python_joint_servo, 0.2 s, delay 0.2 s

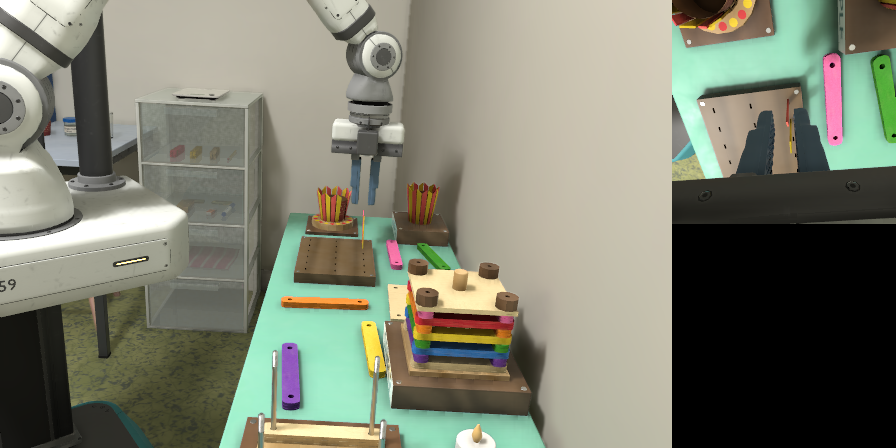R joints -71 30 108 1 42 -67, 220 483 778, -1 0 -100, 66 75 0, 15. Torso joints 357. Camera 932 -148 1040, -74 60 -31, 61 79 5
arm.servo_j([-1.247, 0.532, 1.884, 0.011, 0.728, -1.176])
arm.gripper.move(0.015)
torso.move(0.357)

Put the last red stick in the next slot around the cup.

arm.servo_j([-1.239, 0.570, 1.893, 0.000, 0.681, -1.221])
